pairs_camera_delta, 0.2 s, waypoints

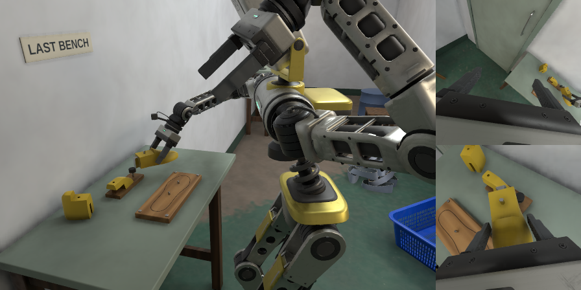R -246 45 1213, -53 85 -3, -55 -31 78, 77. L -7 -100 480, -73 67 17, -20 -45 87, 110. Base. Camera 592, -2 -92 -38

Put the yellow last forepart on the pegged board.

R: position x=+21 y=+8 z=-26 rotation rx=-0.2 ry=-8.8 rz=-3.6 grip=-10 | L: position x=+0 y=+0 z=+0 | base forward=+0 left=+0 turn_left=+0.0
